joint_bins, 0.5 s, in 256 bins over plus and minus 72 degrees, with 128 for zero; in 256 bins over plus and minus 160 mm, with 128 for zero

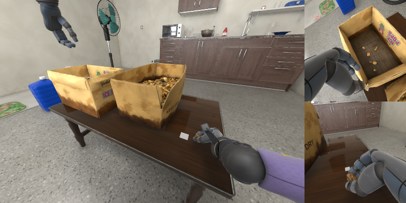R joints 71 18 -95 84 -13 -57 151, 641 -1 33, 35 61 -71, 86 -51 -1, 14, tips 18 21 106, 26 51 107, 7 51 107. L joints 112 78 -68 82 -101 102 -77, 595 571 373, 21 -48 -85, 10 -86 51, 25, tips 16 -20 106, 26 -61 106, 7 -61 106. Torso joints 42. Camera 296 41 357, 78 39 -48, 44 -90 0

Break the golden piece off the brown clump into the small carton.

123 127 134 125 125 131 124 0 128 128 128 128 128 128 128 128 128 128 128 128 128 128 128 128 77 128 128 128 128 128 128 128 128 128 128
